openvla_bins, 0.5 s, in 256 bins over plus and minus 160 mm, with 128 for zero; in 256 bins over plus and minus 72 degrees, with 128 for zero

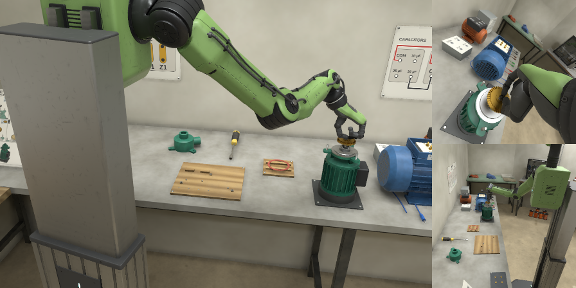R 437 -12 1250, -2 89 45, 99 9 -13, 0, tips 12 37 106, 21 53 109, 7 45 74, -10 41 66. Base. Camera 767, 2 -89 -46

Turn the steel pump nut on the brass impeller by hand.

128 128 128 128 128 128 5 122 123 130 133 134 130 128 128 128 128 128 128 128 128 128
